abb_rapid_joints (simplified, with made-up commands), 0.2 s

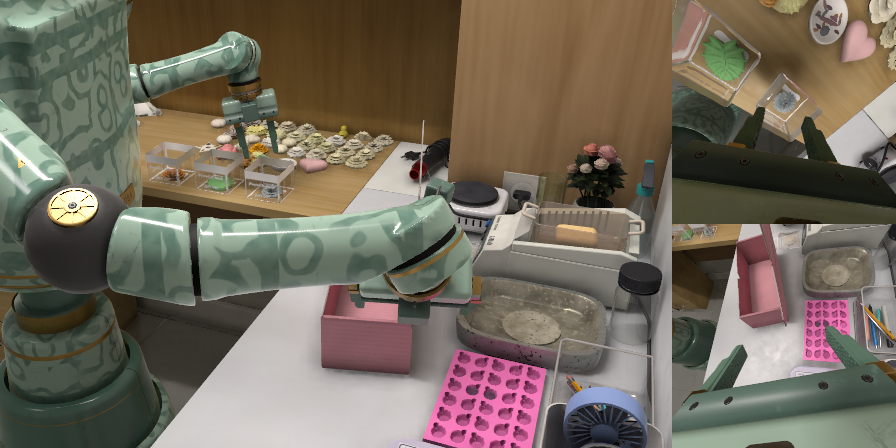R joints 68 35 -60 58 133 -94 -50, 577 -196 214, -3 67 -74, 100 3 -1, 110. L joints -26 25 42 119 82 -116 -56, 226 504 101, 17 0 -98, 95 25 17, 52. Torso joints 372. Camera 585 -891 684, -12 87 -47, 99 14 0
T_ROB_R: MoveAbsJ [67.6,34.7,-60.2,58.5,133.3,-93.9,-50.1], v10, fine, tool0;
T_ROB_R: g_MoveTo 110.0;
T_ROB_L: MoveAbsJ [-26.4,24.9,42.3,119.2,82.1,-116.4,-55.9], v10, fine, tool0;
T_ROB_L: g_MoveTo 52.2;
Set_torso [371.7];

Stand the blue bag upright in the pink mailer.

T_ROB_L: MoveAbsJ [-28.4,21.4,46.1,120.0,82.0,-111.6,-70.2], v80, fine, tool0;
